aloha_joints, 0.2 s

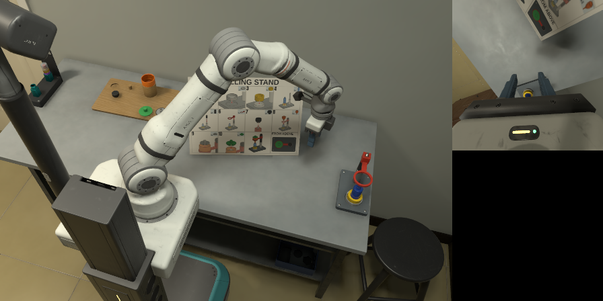R joints 49 36 96 0 48 -124, 436 -429 210, 1 -1 -100, 97 -26 1, 44. Torso joints 579. Base. Camera -490 -409 1246, 59 19 -78, 31 -95 1
[0.852, 0.628, 1.667, 0.003, 0.836, -2.165, 0.40, 0.579, 0.000, 0.000, 0.000]

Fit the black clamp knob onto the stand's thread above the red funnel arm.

[0.792, 0.549, 1.822, 0.010, 0.770, -2.043, 0.40, 0.579, 0.000, 0.000, 0.000]
